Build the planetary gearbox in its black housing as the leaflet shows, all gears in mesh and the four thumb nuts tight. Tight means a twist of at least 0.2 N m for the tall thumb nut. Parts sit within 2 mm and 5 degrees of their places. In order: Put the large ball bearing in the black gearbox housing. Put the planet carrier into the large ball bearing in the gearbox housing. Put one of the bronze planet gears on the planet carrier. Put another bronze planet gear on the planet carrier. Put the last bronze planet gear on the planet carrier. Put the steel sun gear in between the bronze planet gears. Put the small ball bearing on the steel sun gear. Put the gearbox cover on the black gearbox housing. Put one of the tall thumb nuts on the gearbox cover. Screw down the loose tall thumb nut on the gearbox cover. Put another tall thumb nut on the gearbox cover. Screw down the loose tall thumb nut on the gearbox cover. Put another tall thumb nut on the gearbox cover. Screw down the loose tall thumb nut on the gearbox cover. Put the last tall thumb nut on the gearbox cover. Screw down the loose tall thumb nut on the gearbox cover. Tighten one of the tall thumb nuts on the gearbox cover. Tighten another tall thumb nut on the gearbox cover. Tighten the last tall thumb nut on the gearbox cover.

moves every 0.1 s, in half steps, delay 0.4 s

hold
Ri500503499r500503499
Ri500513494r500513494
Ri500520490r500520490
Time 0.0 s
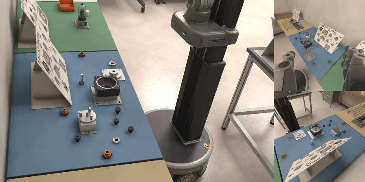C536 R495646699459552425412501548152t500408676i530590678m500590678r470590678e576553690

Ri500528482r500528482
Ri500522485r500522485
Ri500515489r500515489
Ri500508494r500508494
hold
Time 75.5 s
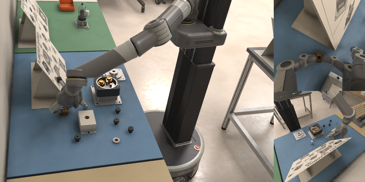C536 R440752543475591533576498564014t500480658i530603673m500517661r470601674e537649563

R540430539500472498500
R551442547502472498500
R560456553502474500500
R572468555502474500500
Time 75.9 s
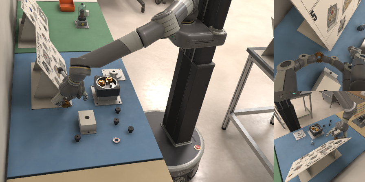C536 R442738545472591530570498571014t500480658i530597675m500517661r470596676e545635559

R580476556502474500500
R585486557502476498500
R587490558502476498500
R586492554500476498500
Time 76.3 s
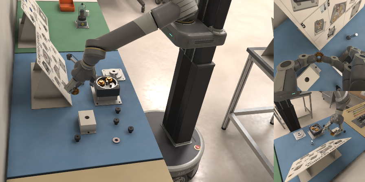C536 R453725555466591523553498585013t500480658i530596676m500516660r470595676e559612560

R582494553500476500500
R577500550502478500500
R571508545502480498500
R551522531500486498500
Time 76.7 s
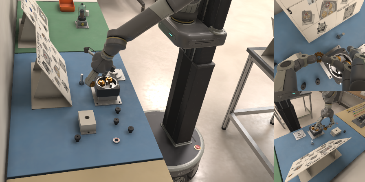C536 R471721567462591516535498594013t500480658i530596676m500516660r470595676e570593566

R529534521500492498500
R512526510
hold
hold
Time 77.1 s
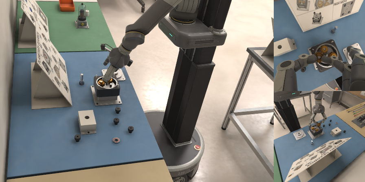C536 R488722578460591509517498599013t500480658i530596676m500516660r470595676e572578577

hold
hold
hold
R502498500500498500500
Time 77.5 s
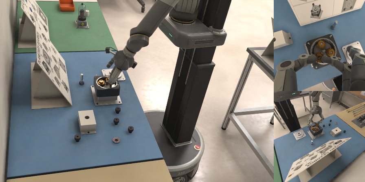C536 R492726580460591508513498599013t500480658i530596676m500516660r470595676e568577578

hold
hold
R500500500500502500500
R500502500496512501500t500510495i500499501m500485492
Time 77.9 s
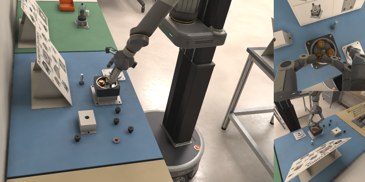C536 R492726581460591508514498599013t500480658i530596676m500516660r470595676e568577578

R500504500493520503500
R500508500495516503500
R502510500497510504500
R502510500498508502500
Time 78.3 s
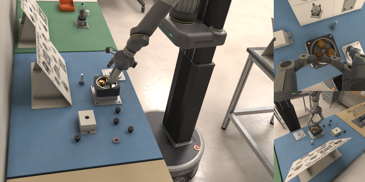C536 R492726581460591508514498599013t500480658i530596676m500516660r470595676e568577578

R500510502498506502500
R500510500500504502500
R500510500500502500500
R500510500
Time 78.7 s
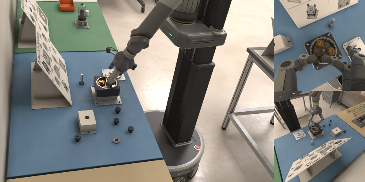C536 R492728581459591509525502597013t500480659i530595676m500516661r470595676e569579576

R500510500
R502510500
R502510500
R500510500
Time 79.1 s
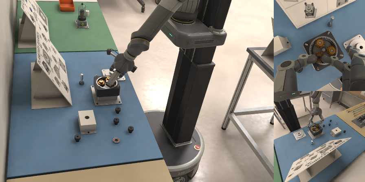C536 R492730581459591510528503596013t500480659i530595677m500516661r470595676e569581574

R500510500
hold
hold
hold
